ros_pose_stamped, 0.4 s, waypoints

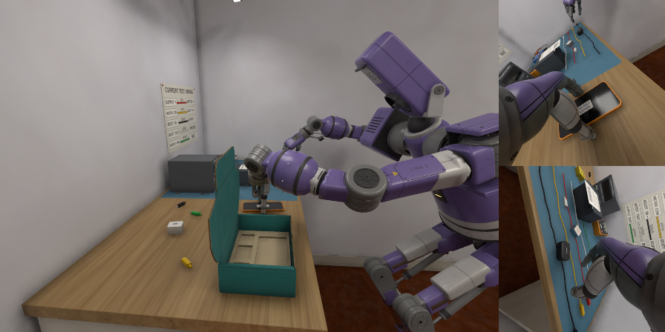R 444 -548 72, 17 -47 -87, 91 41 -5, 31, tips 15 15 124, 15 79 125, 6 44 74, -10 40 66. L 635 -50 14, 0 -2 -100, 6 100 -2, 84, tips 15 2 124, 23 -95 125, 6 -98 125, -10 -40 66. Base. Camera 711 773 375, -4 -97 -25, -100 4 -2
right_pose: {position: {x: 0.4439, y: -0.5476, z: 0.0721}, orientation: {x: 0.518, y: 0.815, z: -0.159, w: 0.204}}
right_gripper: {position: 0.0314}
right_thumb: {thumb_x: 0.0147, thumb_y: 0.0148, thumb_z: 0.1241}
right_index: {index_x: 0.0150, index_y: 0.0787, index_z: 0.1249}
right_middle: {middle_x: 0.0063, middle_y: 0.0437, middle_z: 0.0742}
right_ring: {ring_x: -0.0101, ring_y: 0.0404, ring_z: 0.0661}
left_pose: {position: {x: 0.6349, y: -0.0503, z: 0.0142}, orientation: {x: 0.028, y: 1.000, z: -0.010, w: 0.000}}
left_gripper: {position: 0.0837}
left_thumb: {thumb_x: 0.0149, thumb_y: 0.0020, thumb_z: 0.1245}
left_index: {index_x: 0.0234, index_y: -0.0950, index_z: 0.1251}
left_middle: {middle_x: 0.0063, middle_y: -0.0984, middle_z: 0.1253}
left_ring: {ring_x: -0.0099, ring_y: -0.0401, ring_z: 0.0657}
base: {forward: 0.0000, left: 0.0000, turn_left: 0.000}

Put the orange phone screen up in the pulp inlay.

right_pose: {position: {x: 0.4439, y: -0.5476, z: 0.0721}, orientation: {x: 0.516, y: 0.815, z: -0.161, w: 0.207}}
right_thumb: {thumb_x: 0.0147, thumb_y: 0.0146, thumb_z: 0.1241}
right_index: {index_x: 0.0154, index_y: 0.0793, index_z: 0.1252}
right_middle: {middle_x: 0.0060, middle_y: 0.0437, middle_z: 0.0742}
right_ring: {ring_x: -0.0101, ring_y: 0.0398, ring_z: 0.0664}
left_pose: {position: {x: 0.6347, y: -0.0504, z: 0.0140}, orientation: {x: 0.028, y: 1.000, z: -0.011, w: -0.001}}
left_gripper: {position: 0.0783}
left_thumb: {thumb_x: 0.0152, thumb_y: -0.0012, thumb_z: 0.1245}
left_index: {index_x: 0.0234, index_y: -0.0917, index_z: 0.1251}
left_middle: {middle_x: 0.0063, middle_y: -0.0921, middle_z: 0.1253}
left_ring: {ring_x: -0.0099, ring_y: -0.0401, ring_z: 0.0665}
